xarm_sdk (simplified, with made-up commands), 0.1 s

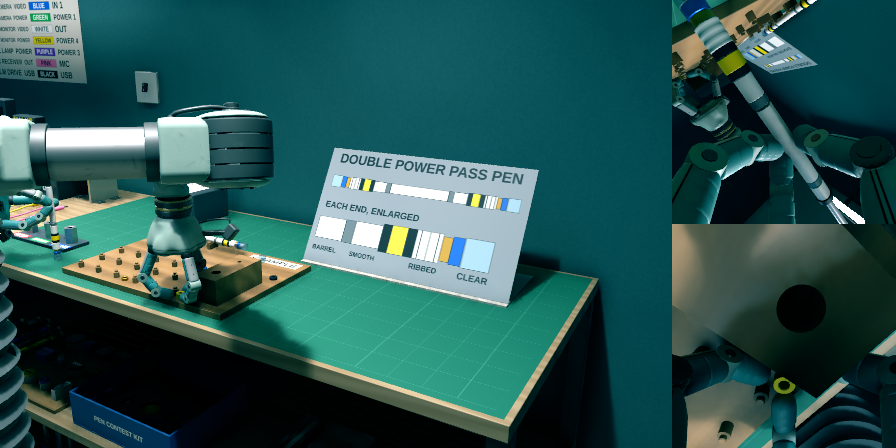R 433 -229 11, 1 1 -100, -99 -14 -1, 21, tips 0 -19 132, 16 10 132, -16 9 132. L 456 143 117, 53 -85 1, 85 53 0, 5, tips 0 16 147, 5 -6 143, -6 -6 143. Base. Camera -281 -974 446, 82 50 -29, 52 -85 0
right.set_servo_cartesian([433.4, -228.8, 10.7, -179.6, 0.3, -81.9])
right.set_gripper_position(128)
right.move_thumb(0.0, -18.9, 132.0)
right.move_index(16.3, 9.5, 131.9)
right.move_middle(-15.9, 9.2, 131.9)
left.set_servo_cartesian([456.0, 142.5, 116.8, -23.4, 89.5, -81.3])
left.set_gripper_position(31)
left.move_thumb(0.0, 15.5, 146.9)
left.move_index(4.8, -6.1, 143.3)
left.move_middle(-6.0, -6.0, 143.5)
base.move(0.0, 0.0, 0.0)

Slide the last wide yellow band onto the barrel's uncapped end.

right.set_servo_cartesian([433.6, -228.8, 8.7, -179.7, 0.4, -81.9])
right.set_gripper_position(132)
right.move_thumb(0.0, -18.2, 132.2)
right.move_index(16.3, 9.5, 132.9)
right.move_middle(-16.9, 10.2, 132.9)
left.set_servo_cartesian([456.6, 143.1, 113.6, -79.5, 89.5, -137.4])
left.set_gripper_position(0)
left.move_thumb(0.0, -4.3, 135.9)
left.move_index(-9.5, 5.4, 132.5)
left.move_middle(9.1, 5.3, 132.3)
